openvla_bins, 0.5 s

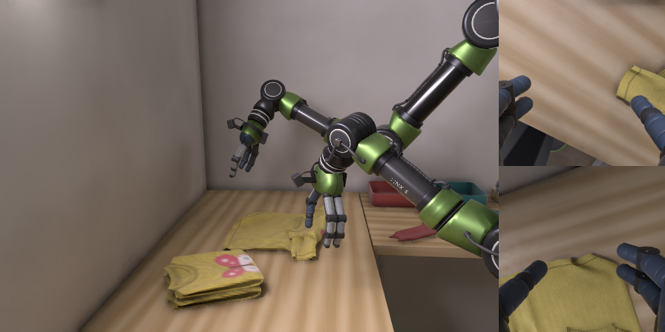R -29 9 1317, -31 88 35, 39 -22 90, 69, tips 0 -44 145, 12 42 147, -12 42 147. L 155 142 981, -11 98 18, -29 -21 94, 99, tips 0 59 146, 12 -58 147, -12 -57 146. Base. Camera 467, -3 -97 -23

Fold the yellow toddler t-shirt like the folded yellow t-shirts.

133 136 137 128 133 129 103 128 133 128 128 123 128 128 123 128 74 115 168 128 147 148 115 128 111 128 128 145 128 128 145 128 128 128 128
